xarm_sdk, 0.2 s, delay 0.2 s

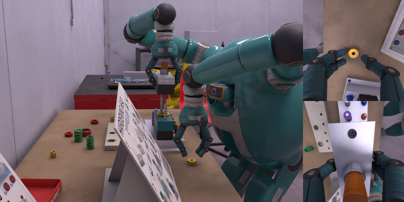R 382 -14 227, -1 0 -100, -94 34 0, 49, tips 0 -33 145, 12 33 147, -12 33 146. L 378 183 45, -1 0 -100, 98 -19 -1, 31, tips 0 25 145, 12 -24 146, -12 -23 146. Base. Camera 876 960 414, -41 -89 -22, -91 41 1
right.set_servo_cartesian([381.8, -14.3, 227.3, 179.8, -0.4, -109.9])
right.set_gripper_position(330)
right.move_thumb(0.0, -33.1, 145.1)
right.move_index(11.5, 33.0, 146.6)
right.move_middle(-11.5, 32.9, 146.4)
left.set_servo_cartesian([377.9, 182.7, 45.3, -179.5, 0.0, 78.9])
left.set_gripper_position(212)
left.move_thumb(0.0, 24.9, 145.4)
left.move_index(11.5, -23.8, 146.3)
left.move_middle(-11.5, -23.3, 146.3)
base.move(0.0, 0.0, 0.0)

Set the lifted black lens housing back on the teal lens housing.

right.set_servo_cartesian([381.9, -14.3, 217.4, 178.6, -1.1, -109.4])
right.set_gripper_position(230)
right.move_thumb(0.0, 7.1, 126.5)
right.move_index(11.5, -1.0, 134.7)
right.move_middle(-11.5, -1.1, 134.4)
left.set_servo_cartesian([378.1, 182.6, 44.9, -179.6, 0.0, 78.9])
left.set_gripper_position(215)
left.move_thumb(0.0, 25.5, 145.4)
left.move_index(11.5, -24.4, 146.1)
left.move_middle(-11.5, -23.6, 146.4)
base.move(0.0, 0.1, 0.0)
